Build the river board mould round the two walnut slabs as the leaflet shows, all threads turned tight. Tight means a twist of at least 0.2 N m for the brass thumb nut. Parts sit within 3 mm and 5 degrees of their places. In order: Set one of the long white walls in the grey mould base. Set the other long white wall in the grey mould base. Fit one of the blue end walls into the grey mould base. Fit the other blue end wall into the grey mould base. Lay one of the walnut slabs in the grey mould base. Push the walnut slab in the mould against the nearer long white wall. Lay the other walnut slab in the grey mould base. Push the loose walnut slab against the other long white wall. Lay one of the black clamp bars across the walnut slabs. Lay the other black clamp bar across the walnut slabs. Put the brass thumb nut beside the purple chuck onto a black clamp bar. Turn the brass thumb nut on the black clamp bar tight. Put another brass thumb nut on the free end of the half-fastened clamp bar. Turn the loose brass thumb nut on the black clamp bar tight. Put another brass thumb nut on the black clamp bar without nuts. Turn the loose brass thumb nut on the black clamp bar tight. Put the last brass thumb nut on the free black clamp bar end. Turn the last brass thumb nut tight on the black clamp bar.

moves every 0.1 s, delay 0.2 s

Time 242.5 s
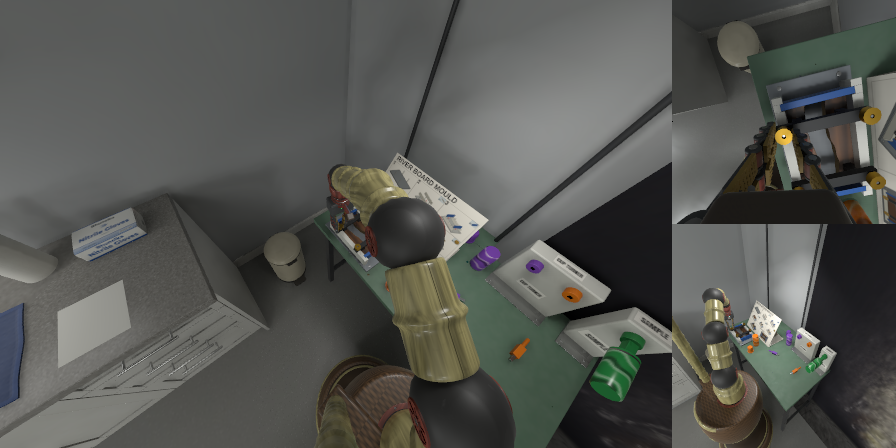C557 R503696376500600501597500523025e526571289

R501499500500562500500
R501499500500562500500
R501499500500562500500
R501499499500562500500
R501499499500562500500
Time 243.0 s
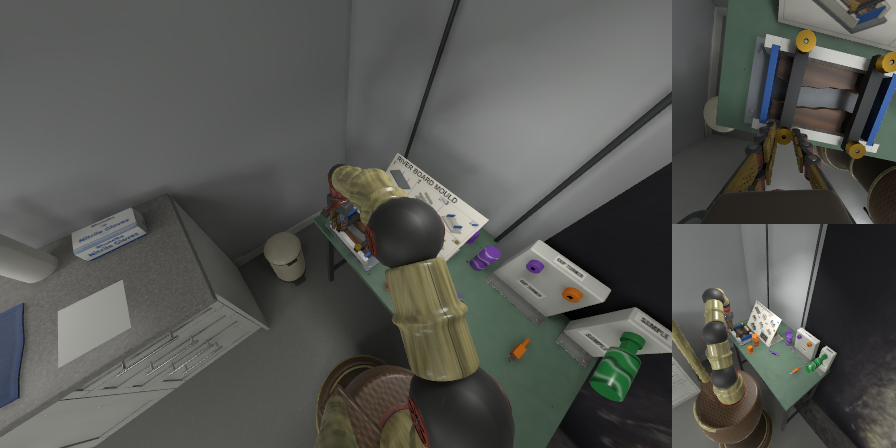C557 R503696377499600500563501422025e526571289

R502499499500562499500
R502499499500562499500
R502499499500562499500
R502499499500562500500
R502499499500557500510
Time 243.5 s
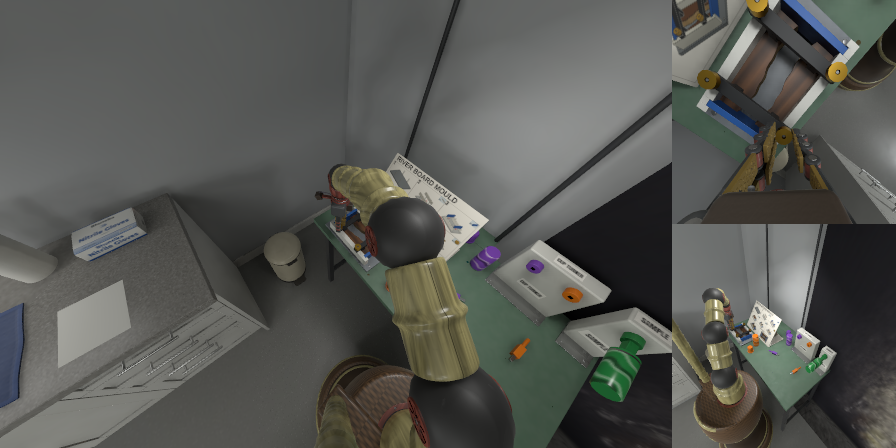C557 R503696377499600501457500410025e526571289

R502498498500537500509
hold
hold
R501498499
R499498499500500499500
